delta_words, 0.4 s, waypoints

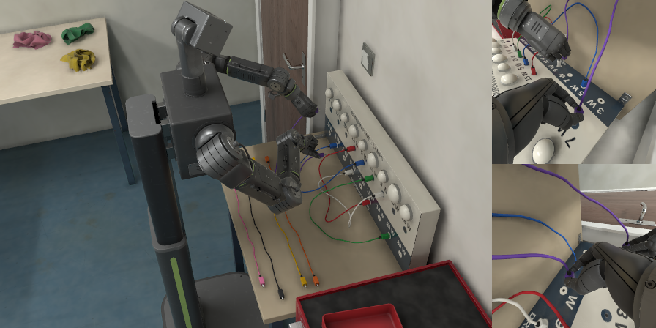R 185 1350 1538, 74 68 -4, -12 18 98, 2, tips 13 29 104, 13 49 105, 6 38 53, -8 36 47, -18 35 43. L 179 1264 1695, 59 62 52, -34 -39 86, 2, tips 13 -30 104, 14 -50 105, 5 -38 53, -8 -36 47, -18 -35 43. Base. Camera 1440, -4 67 74, 100 6 0

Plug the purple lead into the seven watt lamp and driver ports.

R right 61 down 37 away 11 ccw 7 tipleft 1 close 2t503524489i505477489m500500500r500500500l500500500 L right 28 down 6 away 6 tipaway 1 cw 7 tipleft 2 close 2t504475488i505526487m500500501r500500500l500500500 B500500500
